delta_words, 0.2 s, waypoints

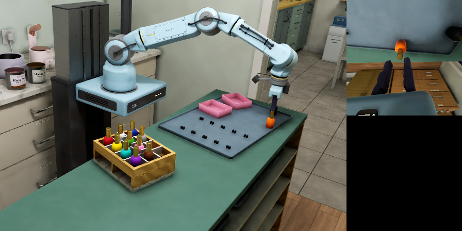R 439 544 1378, 0 100 0, 36 0 93, 26. Base. Camera 1524, 3 41 91, 100 -7 0

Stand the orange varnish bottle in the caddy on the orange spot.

R down 27 near 2 tipaway 0 B500500500
